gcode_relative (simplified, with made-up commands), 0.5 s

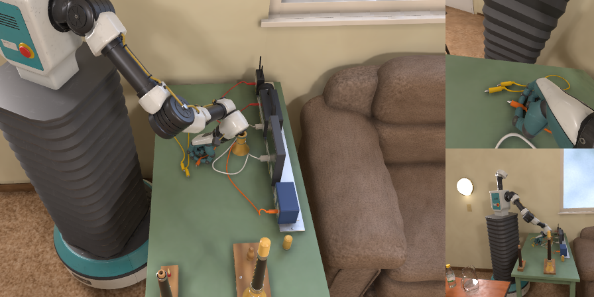R 103 -432 756, -30 1 -95, 4 100 0, 0, tips 18 35 105, 19 56 107, 6 43 71, -10 40 63, -21 40 56. Base. Camera -714 -879 1922, 60 26 -76, 41 -91 1

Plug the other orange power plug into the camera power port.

G91 G1 X-0.1 Y0.3 Z-0.8 A0.0 B0.0 C0.0 S0.0
M100 (index) -0.3 -1.3 -0.1
M100 (middle) 0.0 0.1 -4.4
M100 (ring) 0.2 0.3 -3.9
M100 (little) -0.5 0.3 -2.1
